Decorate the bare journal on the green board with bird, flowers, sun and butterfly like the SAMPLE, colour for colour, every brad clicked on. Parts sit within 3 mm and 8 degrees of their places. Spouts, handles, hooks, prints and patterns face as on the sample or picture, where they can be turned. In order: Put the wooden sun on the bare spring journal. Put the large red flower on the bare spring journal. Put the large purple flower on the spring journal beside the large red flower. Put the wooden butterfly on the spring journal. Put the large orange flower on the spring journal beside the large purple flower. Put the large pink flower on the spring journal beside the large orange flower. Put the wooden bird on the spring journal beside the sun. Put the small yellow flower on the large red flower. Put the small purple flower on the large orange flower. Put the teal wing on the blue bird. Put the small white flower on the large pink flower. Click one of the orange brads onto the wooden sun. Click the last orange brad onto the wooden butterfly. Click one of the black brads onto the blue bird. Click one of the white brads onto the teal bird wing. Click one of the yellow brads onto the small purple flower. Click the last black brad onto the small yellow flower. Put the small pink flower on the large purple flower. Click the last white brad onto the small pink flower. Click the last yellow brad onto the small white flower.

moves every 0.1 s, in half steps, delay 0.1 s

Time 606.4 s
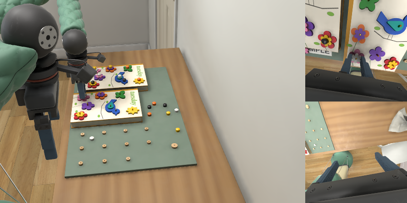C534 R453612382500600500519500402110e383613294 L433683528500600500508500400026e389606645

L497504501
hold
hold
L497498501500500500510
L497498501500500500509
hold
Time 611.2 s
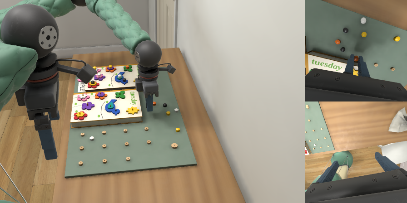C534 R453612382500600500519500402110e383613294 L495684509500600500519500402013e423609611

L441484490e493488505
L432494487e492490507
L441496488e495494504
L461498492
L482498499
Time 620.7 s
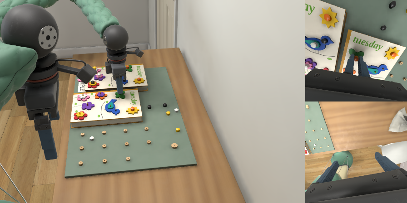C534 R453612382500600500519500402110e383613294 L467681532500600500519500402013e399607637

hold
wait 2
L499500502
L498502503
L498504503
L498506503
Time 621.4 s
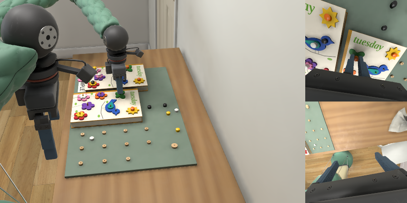C534 R453612382500600500519500402110e383613294 L467681532500600500520500402013e399607637

L497506501
L497506501
L497506501
hold
hold
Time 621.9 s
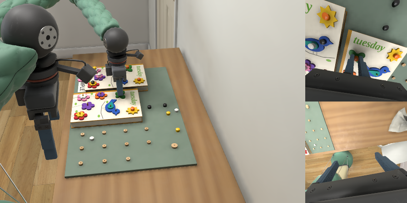C534 R453612382500600500519500402110e383613294 L467684532500600500520500402013e399608637

hold
L499504502
L499512502
L497518501
L497522501
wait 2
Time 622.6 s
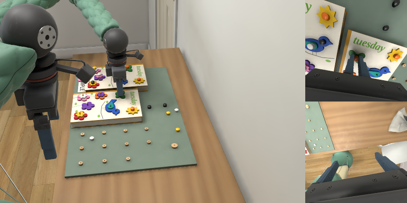C534 R452612382500600500519500402110e383613294 L467684532501600500520500402013e400609637

L496512503
L496506503
L496500503
L497496501
hold
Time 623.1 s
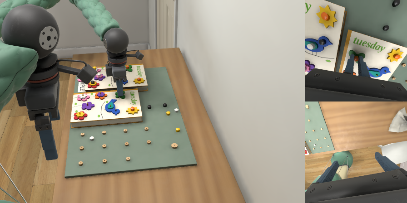C534 R453612382500600500519500402110e383613294 L467684532500600500519500402013e400609637

L497494501
hold
hold
L497496501
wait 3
L497496501500500500510
L497496501500500500508
hold
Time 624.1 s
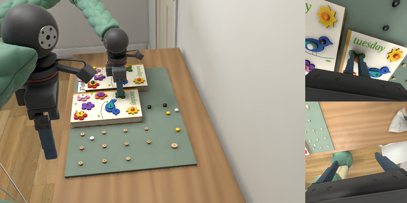C534 R453612382500600500519500402110e383613294 L467684532500600500520500402013e400609637

hold
L499494502
L499484502
L505476498500502500505
L524476490500504500500
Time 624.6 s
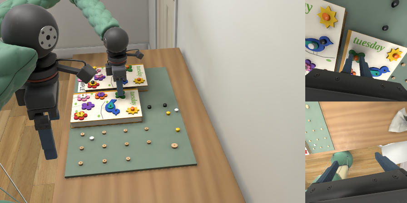C534 R453612382500600500519500402110e383613294 L467683532500600500519500402021e399608637

L549484482500508500500
L577494469500514500500e556502449
L591500464500518500500
L592502462500518500500
L579510468498514499500
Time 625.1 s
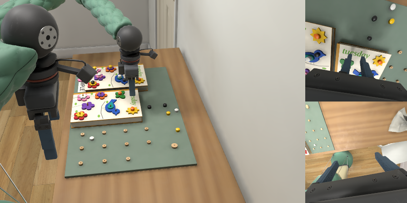C534 R453612382500600500519500402110e383613294 L482680526500600500511500401026e409608628

L554526477499510497500
L532536488499506497500e534526468
L514528496e520516481
L503516499
hold
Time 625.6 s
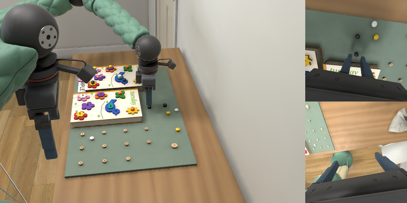C534 R453612383500600500519500402110e383613294 L495686521500600500503500400026e418612620

hold
hold
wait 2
L499508502500502500500
L499516502
L499520502
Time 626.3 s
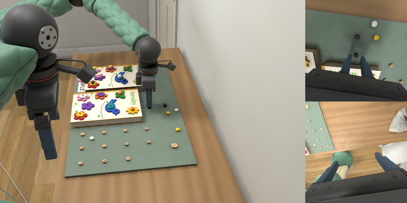C534 R453612382500600500519500402110e383613294 L495688521500600500502500400026e418613620

L499516502
L499510502
L497504501
hold
L497498501500500500474
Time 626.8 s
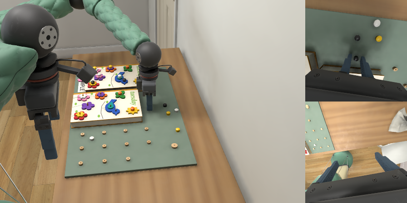C534 R453612382500600500519500402110e383613294 L495692521500600500502500400026e418615620

hold
hold
hold
hold
hold
L499490502
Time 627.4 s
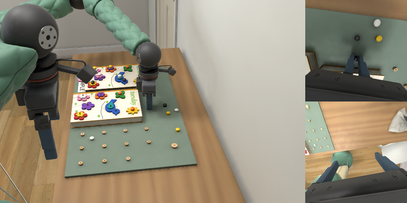C534 R453612382500600500519500402110e383613294 L495692521500600500502500400013e418615620

L499478502
L493458501
L484438496500502500500e496470495
L462438481500508500500
L434456463500518500500
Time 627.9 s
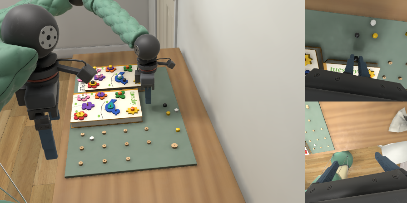C534 R453612382500600500519500402110e383613294 L494683520500600500501500400013e417611620

L412478453500524500500
L402492450500524500500e503496495
L405498452500522500500e505494491
L420498458499520502500e507492488
L445502472499514502500e509502489
